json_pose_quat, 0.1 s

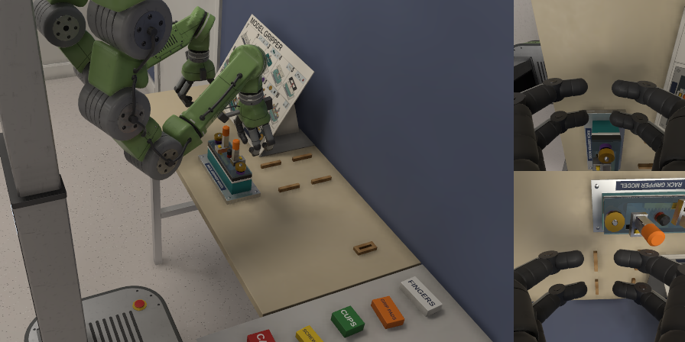R 423 -68 170, 16 2 -99, -1 100 2, 27, tips 19 -22 130, 18 22 131, -18 21 130, -18 -21 131. L 386 250 121, 0 -1 -100, 100 -3 0, 22, tips 18 19 131, 18 -19 131, -18 -18 130, -18 19 130. Base. Camera -173 -1188 1050, 38 70 -60, 90 -42 8
{"right": {"position": [0.423, -0.068, 0.170], "rotation": [0.080, -0.003, 0.997, 0.010], "gripper": 0.027, "thumb": [0.019, -0.022, 0.130], "index": [0.018, 0.022, 0.131], "middle": [-0.018, 0.021, 0.130], "ring": [-0.018, -0.021, 0.131]}, "left": {"position": [0.386, 0.250, 0.121], "rotation": [0.002, 0.719, 0.695, -0.002], "gripper": 0.022, "thumb": [0.018, 0.019, 0.131], "index": [0.018, -0.019, 0.131], "middle": [-0.018, -0.018, 0.130], "ring": [-0.018, 0.019, 0.130]}, "base": [0.000, 0.000, 0.000]}

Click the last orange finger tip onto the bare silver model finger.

{"right": {"position": [0.426, -0.133, 0.152], "rotation": [0.049, -0.003, 0.999, 0.006], "ring": [-0.018, -0.021, 0.130]}, "left": {"position": [0.386, 0.249, 0.121]}}
